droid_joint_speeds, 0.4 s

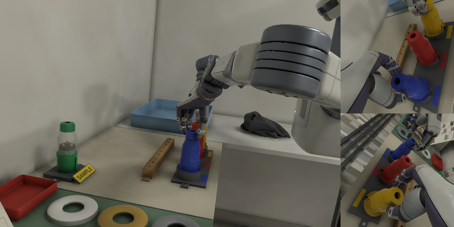R joints 94 59 -90 115 114 -61 -36, 447 -145 934, 0 0 -100, 5 100 0, 44, tips 15 17 124, 23 76 126, 6 76 126, -10 40 65, -21 39 59. L joints 109 52 -106 128 78 -51 37, 451 95 933, -1 1 -100, -69 72 1, 44, tips 15 -17 124, 24 -76 126, 6 -76 126, -10 -41 65, -21 -40 59. Torso joints 600. Camera 374 938 1171, 17 -96 -21, -98 -20 9

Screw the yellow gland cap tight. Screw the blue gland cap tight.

[-0.18, -0.51, 0.21, -0.61, 0.44, -1.04, -1.60, 0.54, 0.000, 0.000, 0.000, 0.000, 0.000, 0.000, 0.000, 0.000, 0.000, 0.000, 0.000, 0.000, 0.000, 0.000, 0.000, -0.01, -0.50, 0.09, 0.14, -0.49, -1.20, 2.25, 0.54, 0.000, 0.000, 0.000, 0.000, 0.000, 0.000, 0.000, 0.000, 0.000, 0.000, 0.003, 0.002, 0.000, 0.000, 0.000, 0.001]
